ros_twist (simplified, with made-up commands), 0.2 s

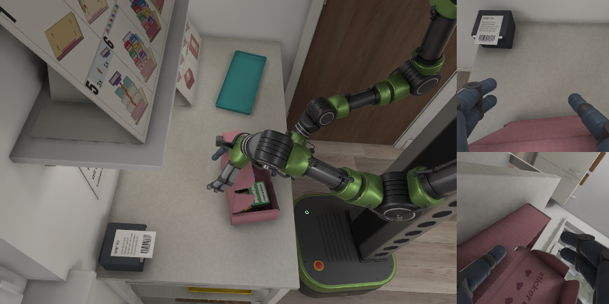R 426 -19 885, 43 83 -34, -42 52 74, 68, tips 0 -43 145, 12 42 146, -12 42 147. L 656 37 1009, 58 5 -82, -9 -99 -12, 90, tips 0 54 146, 12 -53 147, -12 -53 147. Base. Camera 711 508 1823, -10 -55 -83, -99 8 7

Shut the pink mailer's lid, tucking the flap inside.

right_twist: {linear: {x: 0.018, y: 0.004, z: -0.006}, angular: {x: 0.04, y: 0.02, z: 0.02}}
right_gripper: {position: 0.067}
right_thumb: {thumb_x: 0.000, thumb_y: 0.000, thumb_z: 0.000}
right_index: {index_x: 0.000, index_y: 0.000, index_z: 0.000}
right_middle: {middle_x: 0.000, middle_y: 0.000, middle_z: 0.000}
left_twist: {linear: {x: -0.127, y: -0.008, z: -0.015}, angular: {x: -0.18, y: 0.07, z: -0.19}}
left_gripper: {position: 0.090}
left_thumb: {thumb_x: 0.000, thumb_y: 0.000, thumb_z: 0.000}
left_index: {index_x: 0.000, index_y: 0.000, index_z: 0.000}
left_middle: {middle_x: 0.000, middle_y: 0.000, middle_z: 0.000}
cmd_vel: {linear: {x: 0.000, y: 0.000}, angular: {z: 0.00}}
